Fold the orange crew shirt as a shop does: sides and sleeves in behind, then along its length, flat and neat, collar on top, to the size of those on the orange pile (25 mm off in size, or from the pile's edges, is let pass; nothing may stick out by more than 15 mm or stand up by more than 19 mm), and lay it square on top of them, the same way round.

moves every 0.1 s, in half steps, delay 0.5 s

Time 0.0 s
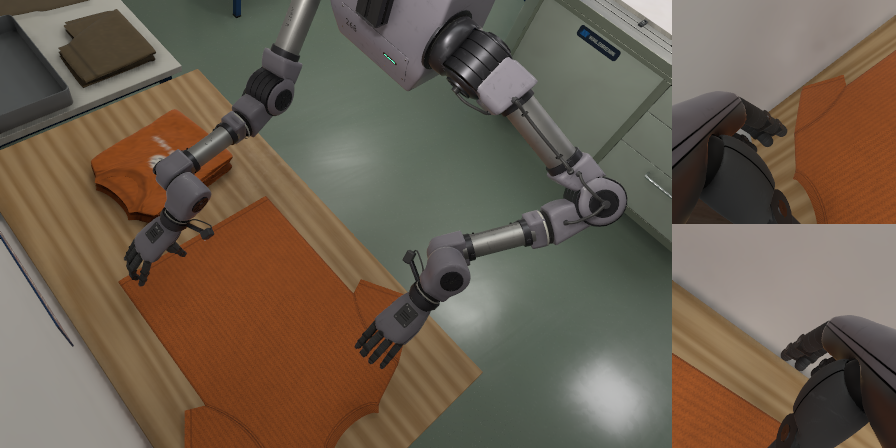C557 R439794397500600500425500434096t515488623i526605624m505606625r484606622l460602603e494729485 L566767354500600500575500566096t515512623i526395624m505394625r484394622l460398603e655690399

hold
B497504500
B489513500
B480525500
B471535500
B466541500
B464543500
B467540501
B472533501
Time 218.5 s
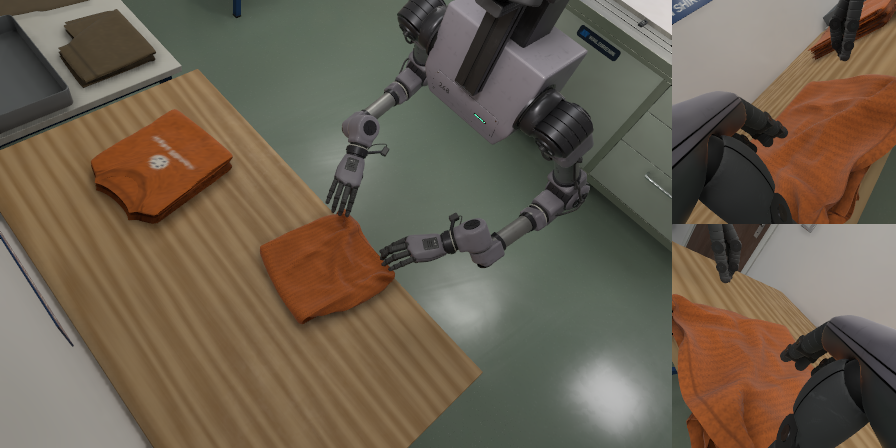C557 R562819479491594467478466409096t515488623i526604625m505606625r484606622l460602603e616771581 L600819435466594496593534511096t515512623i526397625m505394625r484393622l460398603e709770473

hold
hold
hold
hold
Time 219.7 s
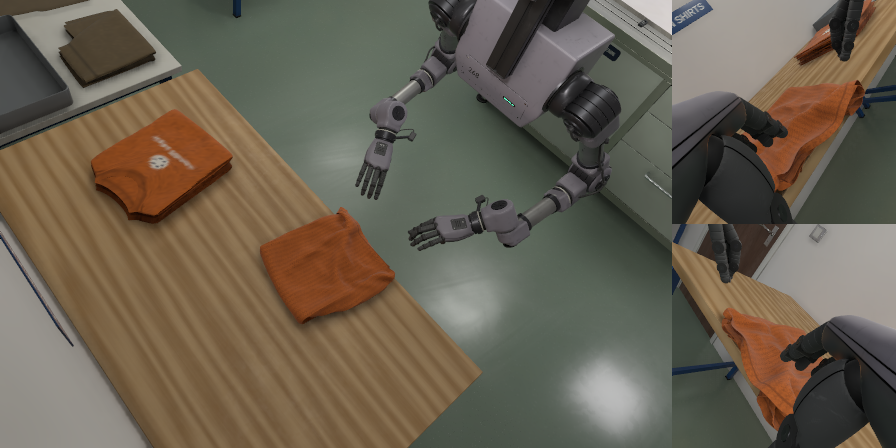C557 R579819492491594467478465409096t515488623i526604625m505606625r484606622l460602603e632771594 L617819449466594496593534511096t515512623i526396625m505394625r484393622l460398603e726770487

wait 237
R486502490504502496500 L488502492504498494500
R472502478510502492500 L474502484508498490500
R458502467514504490500 L462502474508496486500
R454502465516506486500 L460504472510496482500
R450504463518506484500 L458504471512494480500
R446504461518506484500 L454504469514494480500
R443504459520506484500 L452506467514494480500
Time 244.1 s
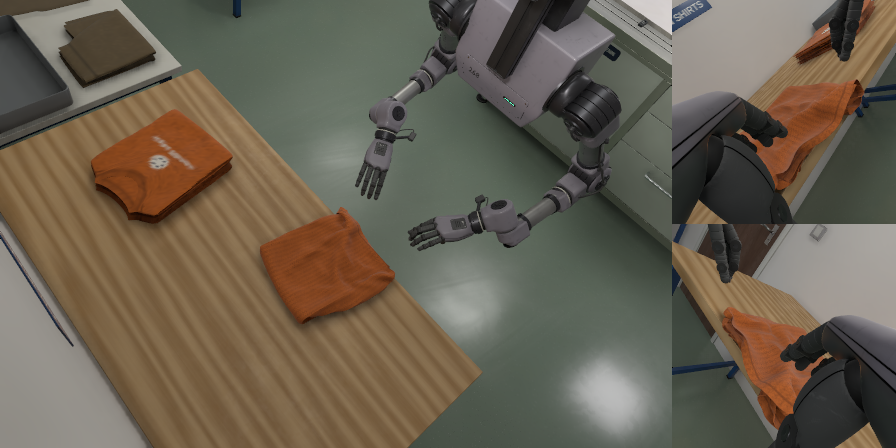C557 R577820491493595469477468408096t515488623i526604625m505606625r484606622l460602603e628774592 L616819448469595498594531512096t515512623i526396625m505394625r484393622l460398603e723773484

R443504457520506484500 L452506467514494478500
R443504457520506484500 L452504469514494478500
R446504461520506484500 L452504469514494480500
R448506463518506486500 L456506469512494480500
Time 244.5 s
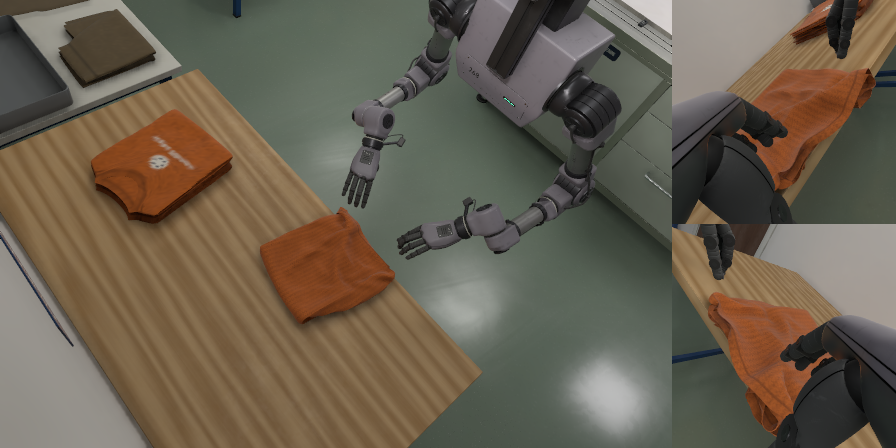C557 R567821484502598481471482406096t515488623i526604625m505606625r484606622l460602603e614781580 L607821443482598505597517518096t515512623i526396625m505394625r484393622l460398603e709780476

R454506465516504486500 L460504472510496482500
R462504468514504488500 L466504478510496484500
R468502476510504492500 L472504482508496488500
R482510486506502496500 L484512490504498492500
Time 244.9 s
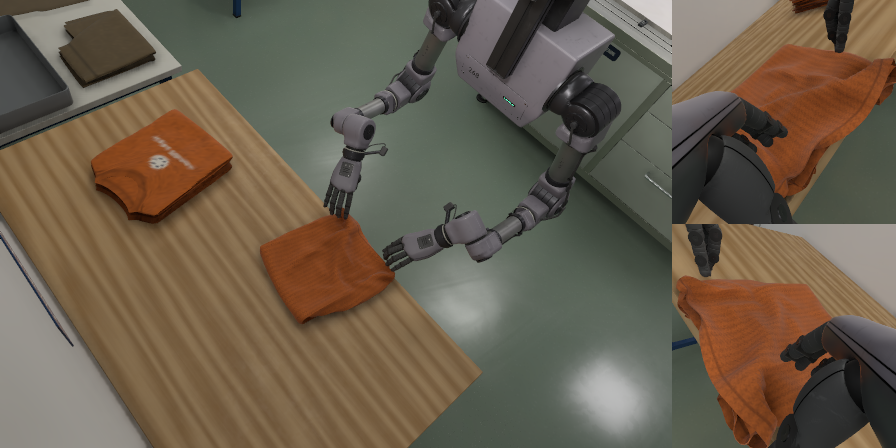C557 R557822476513599494465499406096t515488623i526604625m505606625r484606622l460602603e602785568 L598822437495599514597501523096t515512623i526396625m505394625r484393622l460398603e695784469

R496520496 L496520498
R502528502 L502526500
R502530502500500500500 L502530500
R500530500 L498530500
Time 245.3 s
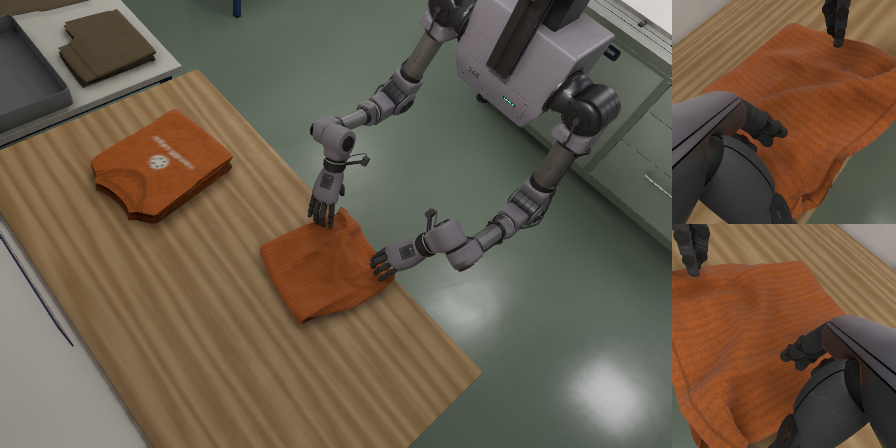C557 R546823468524597506462515409096t515488623i526604625m505606625r484606622l460602603e588784551 L589823430509597523595484526096t515512623i526396625m505394625r484393622l460398603e677785461

R500528498 L500528500
R500526500 L502526500
R500522500 L500522500
R500512500 L500514500
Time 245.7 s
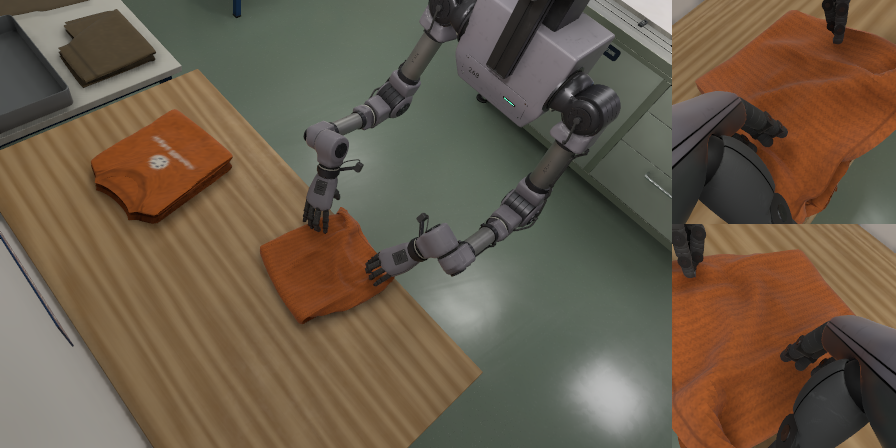C557 R545827467526596508462517409096t515488623i526604625m505606625r484606622l460602603e587784550 L588827430512596525595482526096t515512623i526396625m505394625r484393622l460398603e675785460

L500504500
Lm500499500
hold
hold
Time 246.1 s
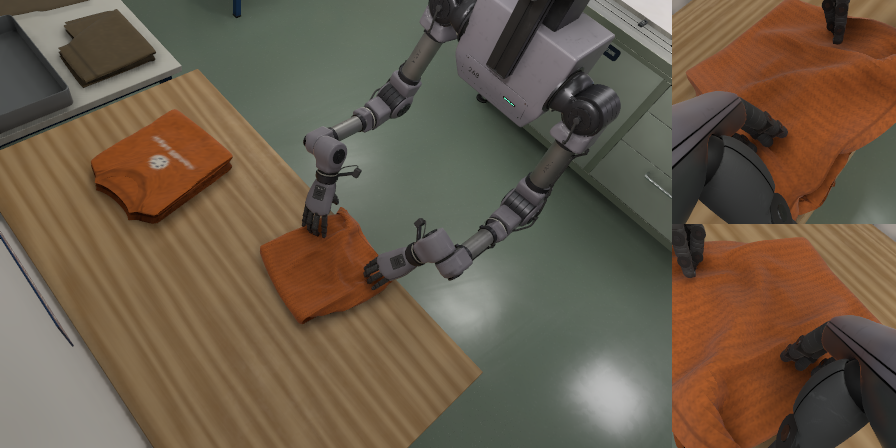C557 R545833467526596508462518409096t515488623i526604625m505606625r484606622l460602603e588784550 L588834429512596524595482526096t515512623i526396625m505394625r484393622l460398603e675785461

hold
hold
Lm500499500
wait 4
R502502500 L504500502
R506502500r500499501 L508500506
R508502502m500500501 L512502508
